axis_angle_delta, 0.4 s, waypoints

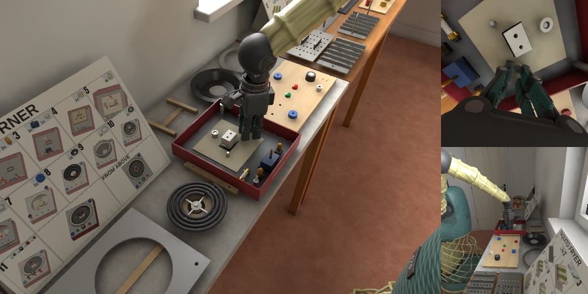R 634 -172 44, 0 0 -100, 70 -71 0, 17. Camera 355 396 664, 37 -57 -74, -83 -56 1

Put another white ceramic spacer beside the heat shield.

position: 0.0 0.0 -0.4; rotation: -0.43 -0.79 -0.42 0.2; gripper: 1.0
